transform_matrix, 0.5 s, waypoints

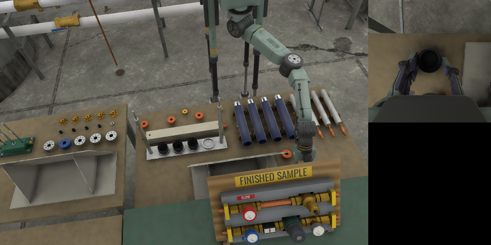R 973 135 719, 34 0 -94, -1 -100 0, 53. Base. Camera 1564 -307 2007, -61 -5 -79, 10 99 -13
matrix: 0.940 -0.006 0.340 0.973 -0.006 -1.000 -0.003 0.135 0.340 0.001 -0.940 0.719; gripper: 0.053
base: 0.000 0.000 0.000

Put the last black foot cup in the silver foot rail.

matrix: 0.943 -0.019 0.333 0.947 -0.018 -1.000 -0.005 0.128 0.333 -0.001 -0.943 0.781; gripper: 0.044
